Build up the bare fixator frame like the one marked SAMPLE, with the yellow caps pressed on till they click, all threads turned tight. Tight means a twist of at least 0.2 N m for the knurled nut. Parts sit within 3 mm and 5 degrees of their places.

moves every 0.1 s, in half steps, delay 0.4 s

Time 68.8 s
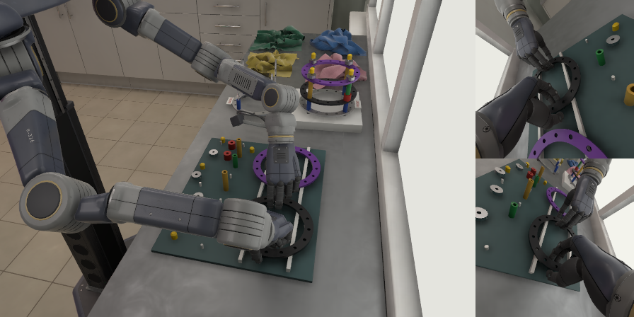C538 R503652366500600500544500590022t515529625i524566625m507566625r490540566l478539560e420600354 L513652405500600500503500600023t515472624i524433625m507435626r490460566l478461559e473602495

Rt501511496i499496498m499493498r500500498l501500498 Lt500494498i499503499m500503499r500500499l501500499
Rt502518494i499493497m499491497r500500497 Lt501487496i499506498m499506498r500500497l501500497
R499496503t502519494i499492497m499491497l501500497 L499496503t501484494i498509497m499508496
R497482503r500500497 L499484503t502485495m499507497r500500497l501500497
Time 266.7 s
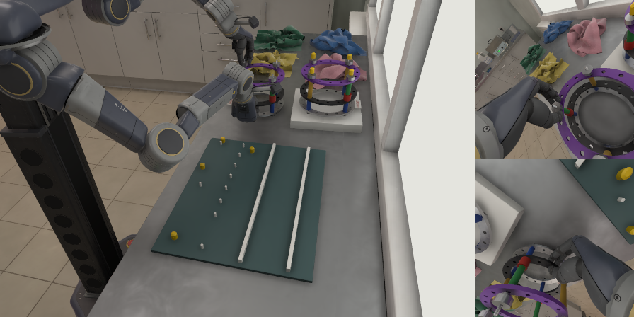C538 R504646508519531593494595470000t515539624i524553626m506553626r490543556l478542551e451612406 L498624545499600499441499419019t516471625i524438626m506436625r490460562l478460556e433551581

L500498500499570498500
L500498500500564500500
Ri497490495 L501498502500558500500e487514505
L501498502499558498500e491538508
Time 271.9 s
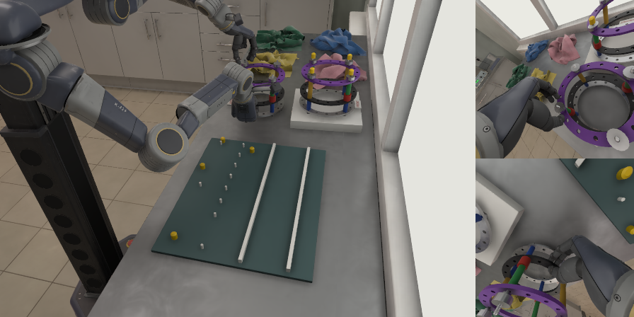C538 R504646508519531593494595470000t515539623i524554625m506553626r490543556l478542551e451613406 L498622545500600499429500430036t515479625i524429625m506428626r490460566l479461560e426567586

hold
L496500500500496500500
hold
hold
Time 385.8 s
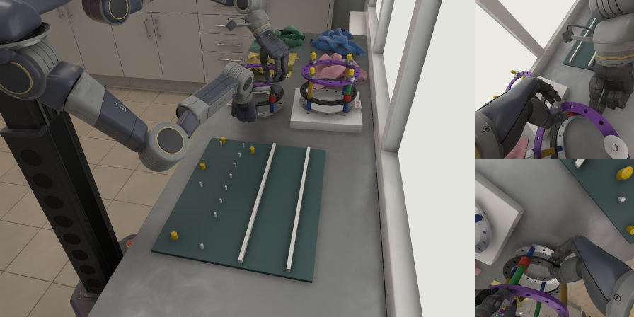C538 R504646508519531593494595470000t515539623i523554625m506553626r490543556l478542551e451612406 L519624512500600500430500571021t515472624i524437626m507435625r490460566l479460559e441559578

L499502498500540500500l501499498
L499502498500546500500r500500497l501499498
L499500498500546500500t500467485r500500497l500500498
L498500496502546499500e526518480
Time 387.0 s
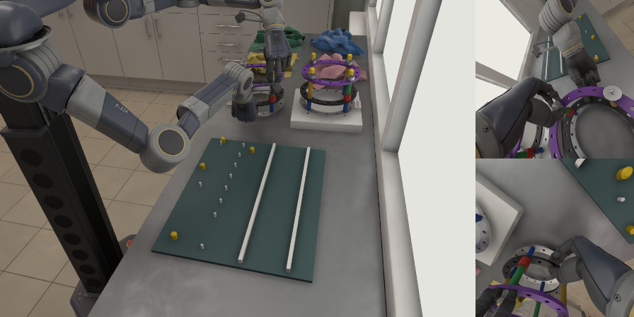C538 R504646508519531593494595470000t514539623i523554625m506553626r490543556l478542551e451613406 L519625512500600499491501600013t525466623i524438625m505440624r490459557l478459552e450572572

Lt500498500i499501500m500501500r500501500
Lt501501500i499498500m500499500
L497502499t501502500i500497500m500498500
Lt500503500i500497500m500496500
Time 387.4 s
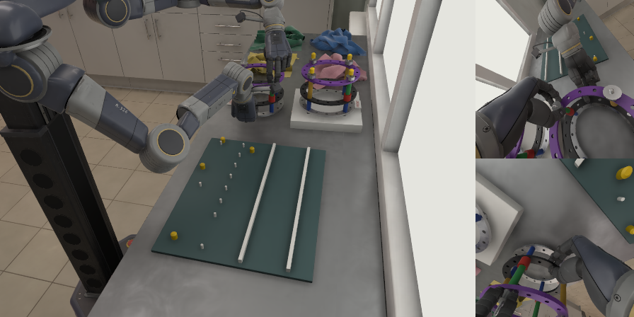C538 R504646508519531593494595470000t514539623i523554625m506553626r490543556l478542551e451613406 L519625512500600499491501600013t523467623i526439625m505439624r490458556l478458551e451572571

Lt497506500i500494500m500494500r500500502l500501501
Lt494506500i499495500m501493500r500499504l500501504
Lt493504500i499497500m501495500r500500505l500501503
Lt494502501m501499501l501501505
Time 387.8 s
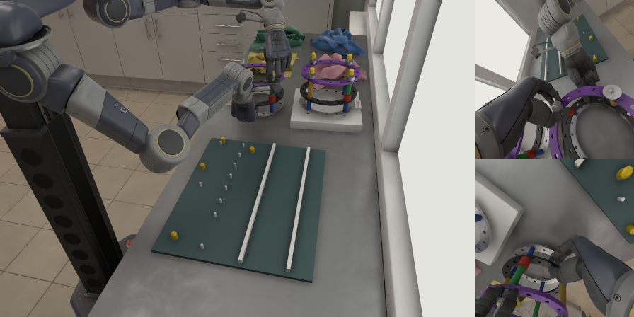C538 R504646508519531593494595470000t514539623i523554625m506553626r490543556l478542551e451613406 L519625512500600499492501600019t525470624i525436625m505436625r490459556l478458551e451572571

Lr500502504l500500503
Lt498500500m500501500r500502503l500500503
Lr500501503l500500502
Lt499500500
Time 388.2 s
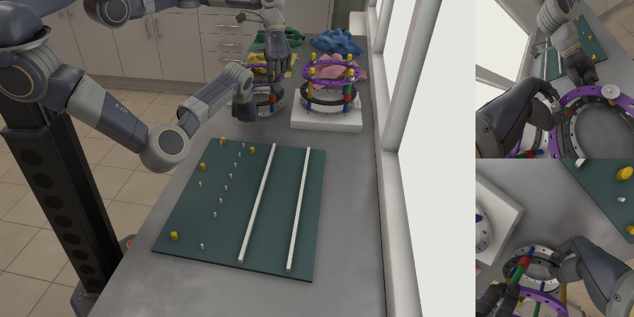C538 R504646508519531593494595470000t514539623i523554625m506553626r490543556l478542551e451613406 L519625512500600500492500600030t519475624i524431626m506429625r490459560l478460554e451572571

hold
Lr500499501l501500501
L497490499t499502500i500498500m500498500r500499501
L497476499500498500500l500501501
L495456498500494500500
L490438498500488500500t500501500l500501500
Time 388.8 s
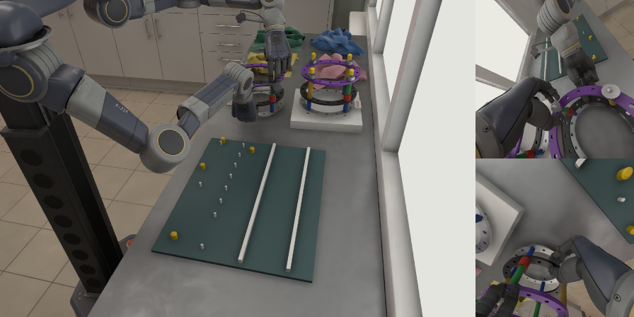C538 R504646508519531593494595470000t514539623i523554625m506553626r490543556l478542551e451613406 L519625512500600500492500600031t516476625i524431626m506430625r490461565l478460558e451572571

Re502498506 L477440501502482499500e478462520
L453462507502474499500e453470537
Re503498501 L437484509500468500500e434478545
L431494512498466501500e428480541
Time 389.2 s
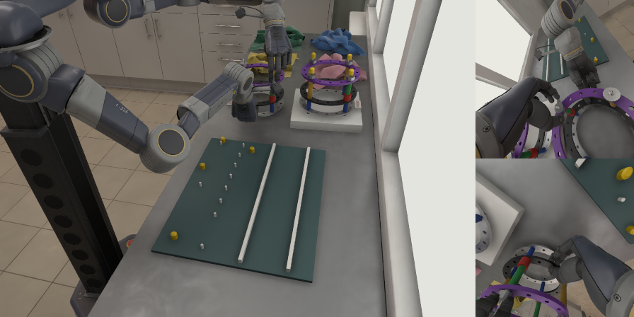C538 R504646508519531593494595470000t514539623i523554625m506553626r490543556l478542551e451613406 L519620512500600499490501599034t515478625i524429626m506429625r490460566l478461560e450570572

L430498510498466501500e428480535
L435498510500468500500
L440500508500470500500
L448502505500474500500
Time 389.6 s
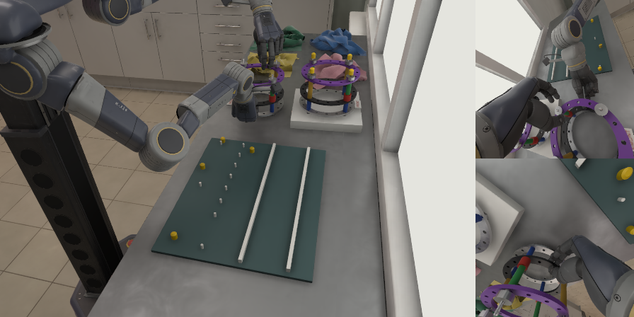C538 R504646508519531593494595470000t514539623i523554625m506553626r490543556l478542551e451612406 L511612514501600500471500596035t515478625i524429626m506429625r490460566l478461559e440563579

L460506504500480500500
L477518503500486500500e478494505
L492520501500478500500e489482500
L497510499500458500500e491458495
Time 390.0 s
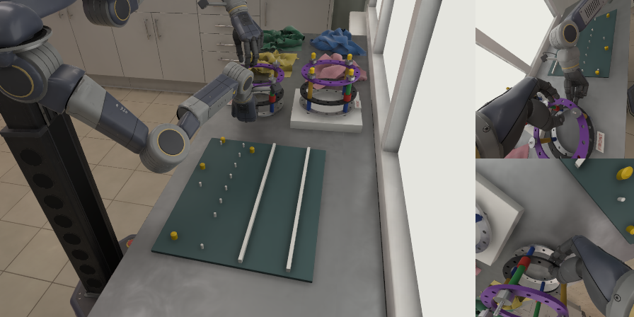C538 R504646508519531593494595470000t515539623i523554625m506553626r490543556l478542551e452613406 L497612517500600500449500586035t515478625i524429626m506429625r490460566l478461559e423558587

L497502497501442502500e497460493
L494500496500434500500e505494496
L497500497500434500500e516532502
L499500498500432500500e530558505
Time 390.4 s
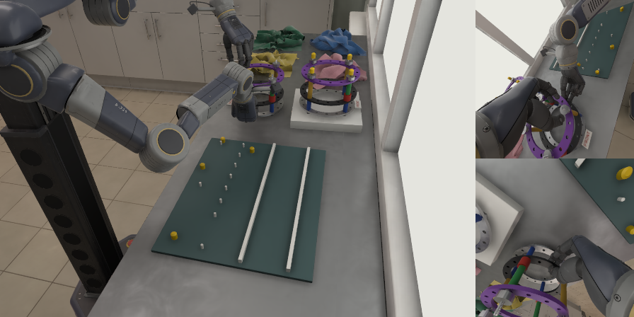C538 R504646508519531593494595470000t515539623i523554625m506553626r490543556l478542551e451613406 L492615518500600500436500577035t515478625i524429626m506429625r490460566l478461559e417555588

L499500498500424500500e552556495
L499500498500416500500
L501500497500410500500
L499502498502408499500e606484448
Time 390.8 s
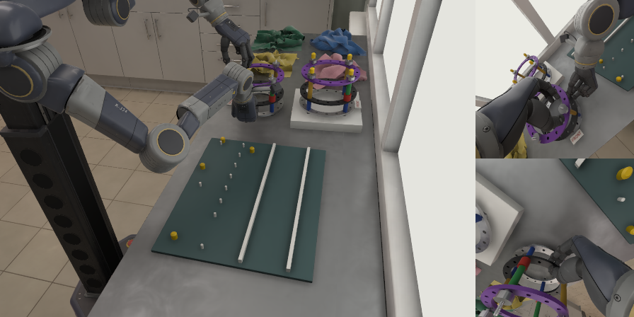C538 R504646508519531593494595470000t515539623i523554625m506553626r490543556l478542551e451613406 L491616517500600500408499540035t515478625i524429626m506429625r490460566l478461559e417553588

L499502498502406499500e607476435
L497500499503406501500e598466428
L497500497501420502500e573456432
L497498497501440502500
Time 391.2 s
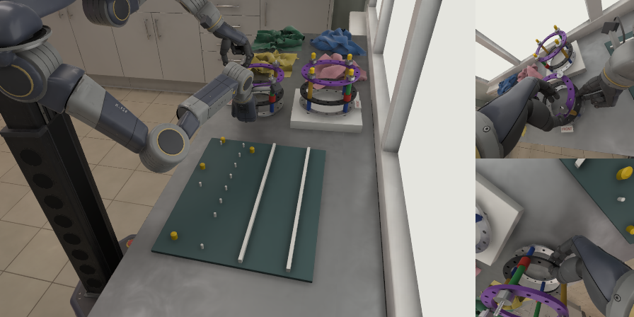C538 R504646508519531593494595470000t515539623i523554625m506553626r490543556l478542551e451613406 L491616517500600499402499479035t515478625i524429626m506429625r490460566l478461559e431560584

L496498500503464501500e529492470
hold
L497500499500498500500
hold
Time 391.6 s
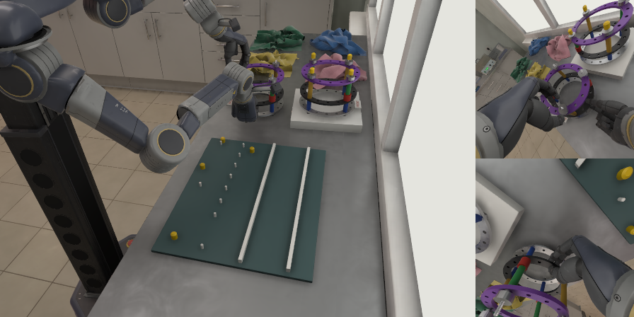C538 R504646508519531593494595470000t514539623i523554625m506553626r490543556l478542551e451613406 L492617517500600499436500423035t515478625i524429626m506429625r490460566l478461559e450553570

hold
hold
L498514496e504492494
L501530497e508488488
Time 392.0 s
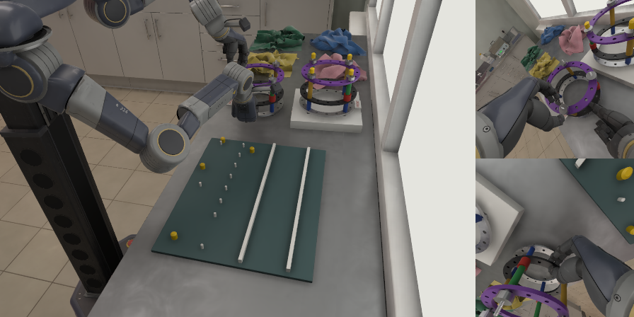C538 R504646508519531593494595470000t515539623i523554625m506553626r490543556l478542551e451613406 L491617518500600500449500414035t515478625i524429626m506429625r490460566l478461559e454552566

L501530497e509494490
L499522498
L497512497
hold
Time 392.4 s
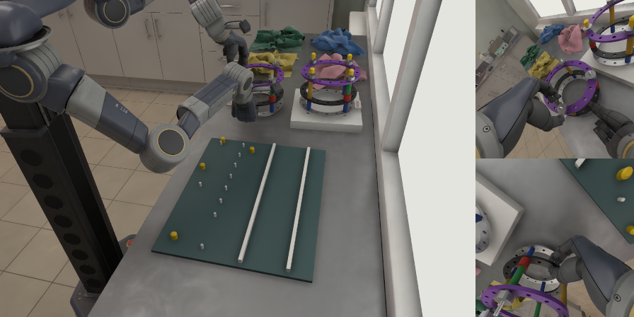C538 R504646508519531593494595470000t515539623i523554625m506553626r490543556l478542551e451613406 L491619517500600500449500414035t515478625i524429626m506429625r490460566l478461559e454551566

hold
hold
Lt500494500i500506500m500505500
hold
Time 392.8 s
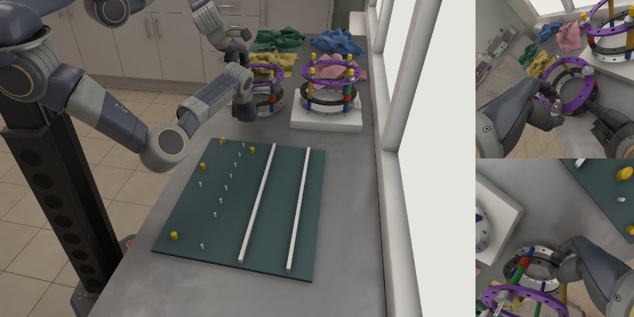C538 R504646508519531593494595470000t515539623i523554625m506553626r490543556l478542551e451613406 L492623517500600500449500414035t515478625i524429626m506429625r490460566l478461559e455551565

Lt500494500i500506500m500505500
Lt500495500i500506500m500505500
L497500499t500500499i500506500m500505500
Li500506500m500505500
Lt500496499i499502499m500500499
Lt501490499i499502499m500501499r500500498l500499499
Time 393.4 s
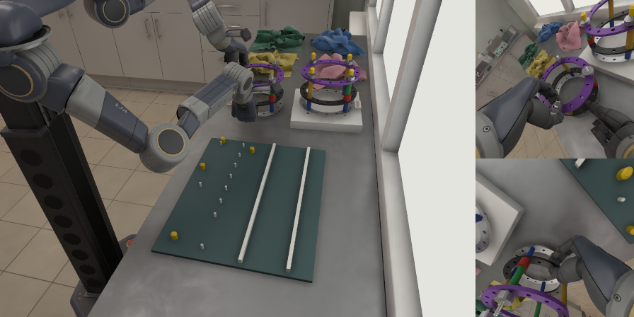C538 R504646508519531593494595470000t515539623i523554625m506553626r490543556l478542551e451613406 L492623517500600500449500414024t515473625i524434626m506433625r490460566l478461559e455551565

L497498497500524500500r500500497l501500497
L497498499500566500500i499503499l501500497e451504549
L496500502500596500500t500493498m500502499r500500497l501499497e417522576
L496500502500604500500t499493498r500500497l500500498e399534580
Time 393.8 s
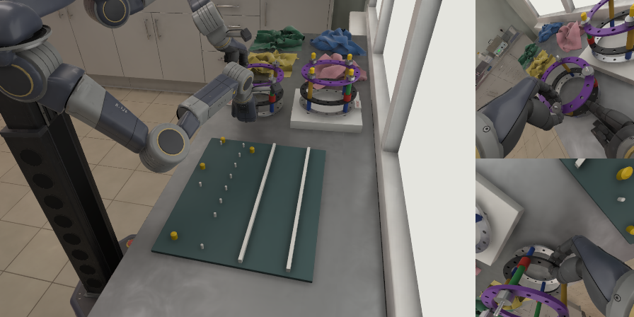C538 R504646508519531593494595470000t514539623i523554625m506553626r490543556l478542551e451613406 L492624517500600500449500414021t515474624i524439626m506437625r490460566l478461559e455551565

L498498501499602498500t498493498l500500498
L497498499499598498500r500499498l500499498e397498548
L497498499501592497500
L500498500499578498500
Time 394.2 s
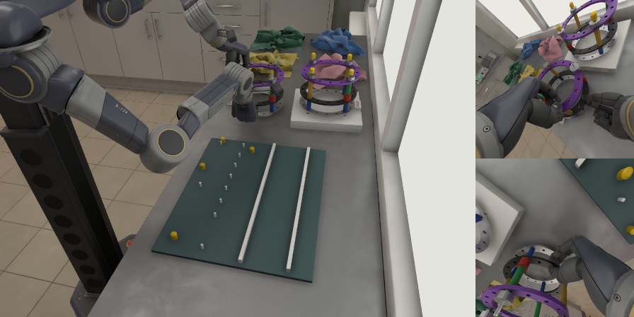C538 R504646508519531593494595470000t515539623i523554625m506553626r490543556l478542551e452613406 L492624517499600500418499443019t517471625i524438626m506436625r490460563l479461556e446553574

L500498500500566500500r500499498l500500499
L500498500500562500500
L500498500499562498500
L502498499499562498500
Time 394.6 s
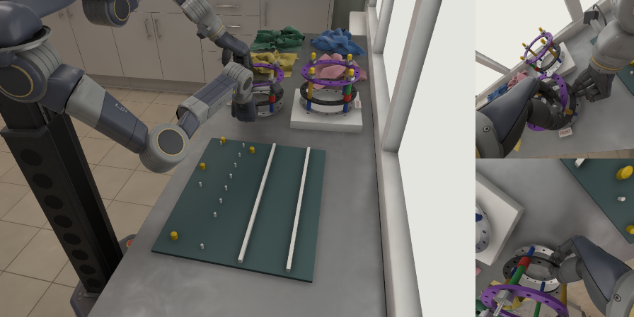C538 R504646508519531593494595470000t515539623i523554625m506553626r490543556l478542551e452613406 L491624517499600500401499513019t516471624i524438626m506436625r490459560l479460554e424553586

L502498499497562499500
L502498499498570501500
L502498499500582500500t497493498i500504499
L499498498500594500500e559554481
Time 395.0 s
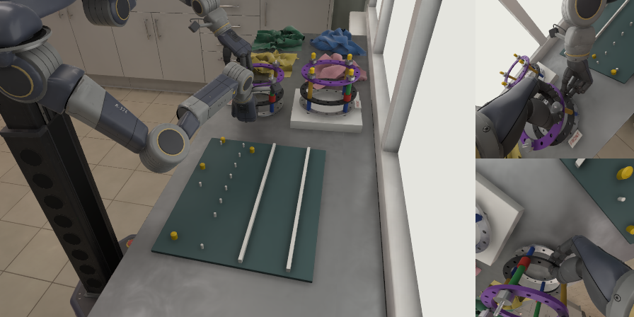C538 R504646508519531593494595470000t515539623i523554625m506553626r490543556l478542551e452613406 L491624517499600501419499558019t516471624i524438626m506436625r490458558l478460553e418553587

L498498496500602500500
L498498496500606500500e591518459
L498498496500606500500
L498498496500608500500e595496442
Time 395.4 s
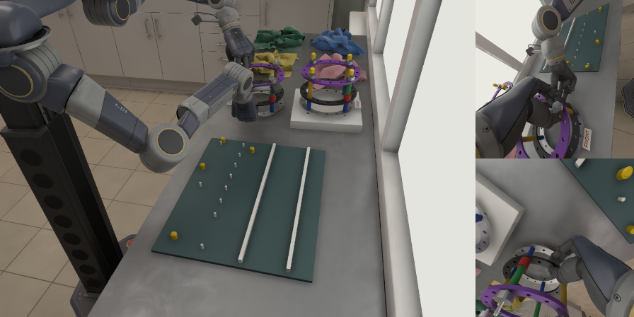C538 R504646508519531593494595470000t515539623i523554625m506553626r490543556l478542551e452613406 L492624518500600501460499591019t516471624i524437626m506437625r490458558l478460553e422568588

L498498496501608502500
L498498496501606502500e586472431
Re503496503 L498498494501606502500e574434429
L498498494500594500500e561422433
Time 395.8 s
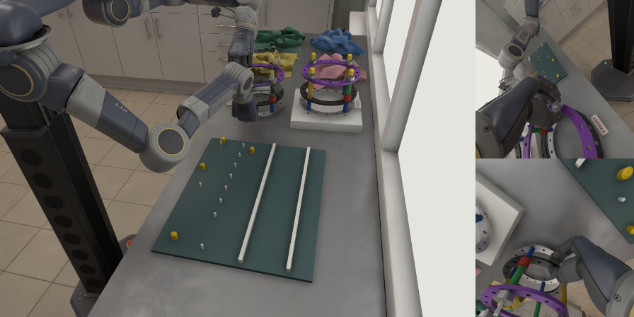C538 R504646508519531593494595470000t515539623i523554625m506553626r490543556l478542551e451613406 L492624518501600500536499593019t515470624i524437626m506436625r490458558l478460553e439573580

L498496496500554500500
hold
Lt499495499m500502500e507490491
Lt499497499m500501500r500500501
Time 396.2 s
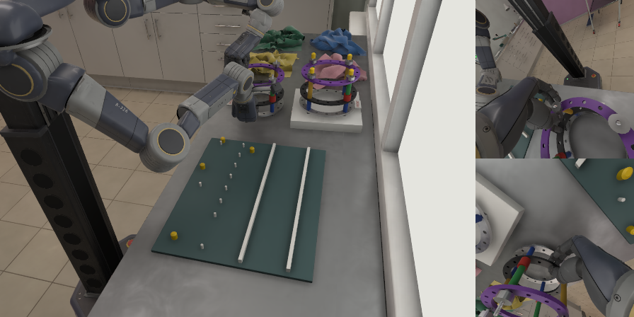C538 R504646508519531593494595470000t515539623i523554625m506553626r490543556l478542551e451612406 L492624518500600500592500539019t515471624i524437626m506436625r490458558l478460553e456565566

Ll500500501
Lr500500502
Lt500496499m500502499e505508496
Lt500495499e503530501
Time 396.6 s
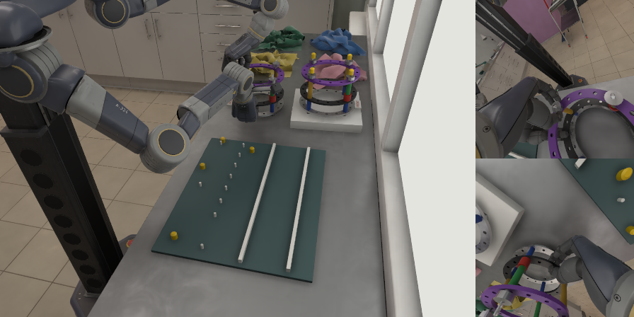C538 R504646507519531593494595470000t515539623i523554625m506553626r490543556l478542551e452613406 L492624517500600499599500517019t514470624i524437626m506436625r490458558l478460553e459559562

Lr499500500e502548504
Lt500494499i499505498m500503499r499500499e503548501
Lt500495499m500502499r500500499e503542497
Lt500498500i499502500m500501500
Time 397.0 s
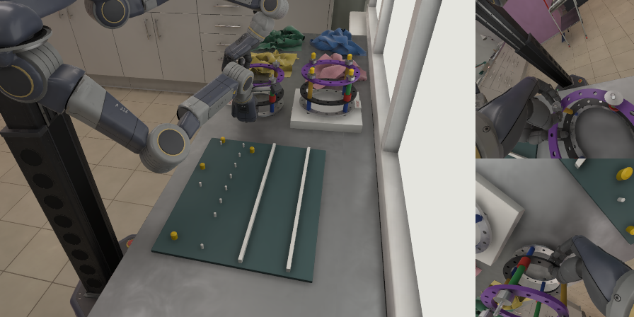C538 R504646508519531593494595470000t515539623i523554625m506553626r490543556l478542551e452613406 L492624517500600500599500517019t514471624i525437626m506436625r490458560l478460554e459559562

Lt500501500i500499500m500499500r501500501
L497494497502496499500t500502500i500498500m500498500r500500501
L497492497502490499500t500503500i500497500m500497500
L497488497500480500500t500504500i500496500m500496500e494494507
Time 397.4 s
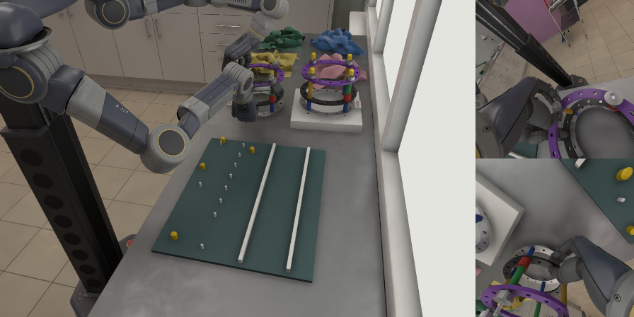C538 R504646508519531593494595470000t515539623i523554625m506553626r490543556l478542551e452613406 L492624517500600499599500517019t514470624i525437625m506436625r490458559l478460554e459568563

L497484499500470500500t500505500i500492500m500495500r500500502l500500502e488490514
L497488499500444500500t501505500i499494500m500496500r500502503e473502529
L496496500500414500500i499497500r500502503e449512550
L496498500499396498500r500501503l500500502
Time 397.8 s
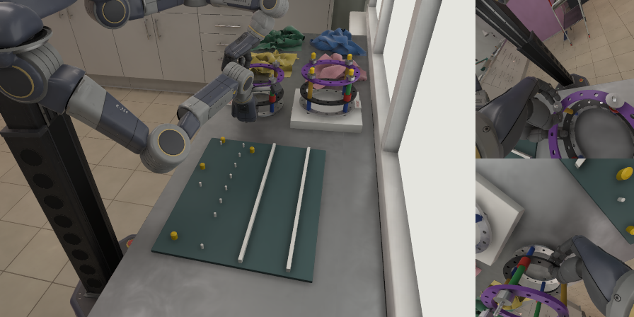C538 R504646508519531593494595470000t515539623i523554625m506553626r490543556l478542551e452613406 L492623517500600500598500522025t514473624i525434626m506433625r490458560l478460554e459569563

L496498500499392498500e420512562
L497498499498394501500r500500502
L499500498500394500500r500500502l501501503e416504547
L498498496500392500500e413488541
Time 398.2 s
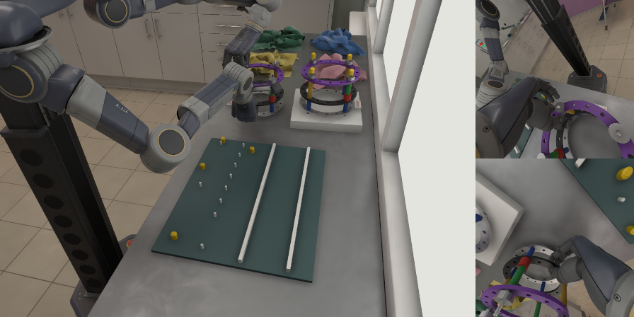C538 R504646508519531593494595470000t515539623i523554625m506553626r490543556l478542551e452613406 L492621517500600501574500567035t515478624i524428626m506429625r490460563l478460556e452568570

L497498497499392498500e416468533
L495500498499402498500
L497498497499416498500e455440511
L497500499500424500500
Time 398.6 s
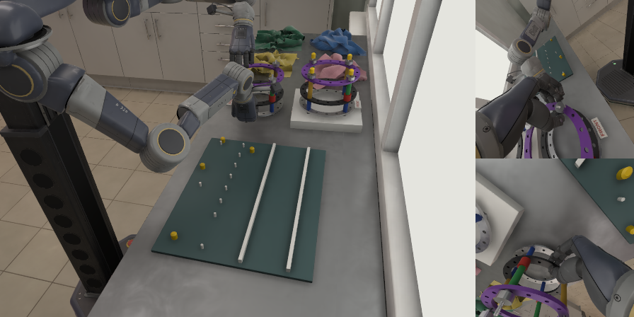C538 R504646508519531593494595470000t515539623i523554625m506553626r490543556l478542551e452613406 L492621517500600501502499600035t515478624i524428626m506428625r490460566l478460559e434570583

L497500499500430500500
L497498497500434500500e505440487
L496498495500438500500e513486495
L497500497500436500500
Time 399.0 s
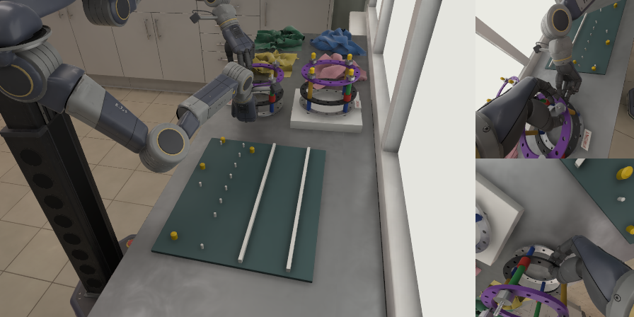C538 R504646508519531593494595470000t515539623i523554625m506553626r490543556l478542551e452613406 L492621517500600500436500577035t515478624i524428626m506428625r490460566l479461560e419561588

L499500498499430498500
L499498498499426498500
L501496497499418498500
L501498497500404500500e604508454
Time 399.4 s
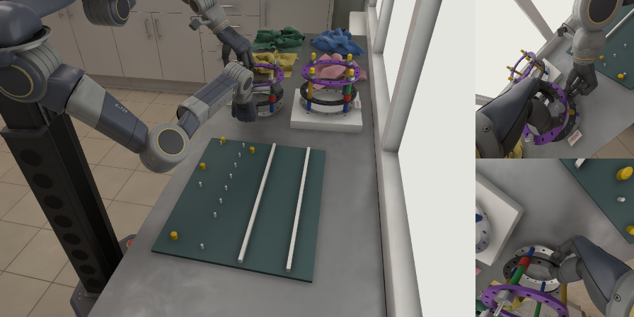C538 R504646508519531593494595470000t515539623i523554625m506553626r490543556l478542551e452613406 L491621517499600500408499538035t515478624i524428626m506428625r490460566l479461560e419549586

L498500496500394500500
L499498498501392502500e610512427
L497504499501408502500
L495512498503436501500e558500447
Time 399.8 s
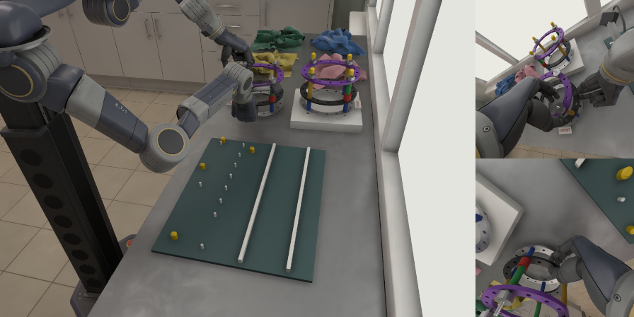C538 R504646508519531593494595470000t515539623i523554625m506553626r490543556l478542551e452613406 L492621517500600499402500480035t515478624i524428626m506428625r490460566l479461560e430552583

L495514498503464501500e534482462
L497506499500484500500
hold
hold
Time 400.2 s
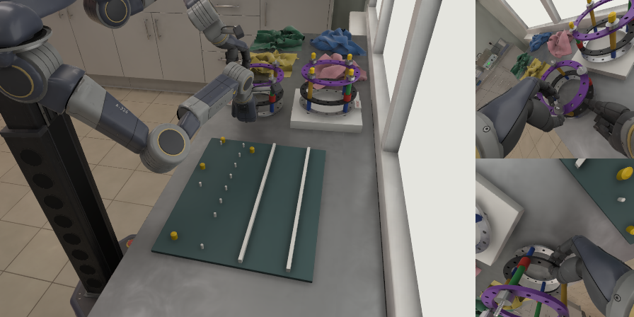C538 R504646508519531593494595470000t514539623i523554625m506553626r490543556l478542551e452613406 L492622517500600499440500420035t515478624i524428626m506428625r490460566l479461560e451555570

Lt500496500i500506499m500504500
L497498497t500495500m500505500
Li500506500
Lt500496500i500504500m500505500
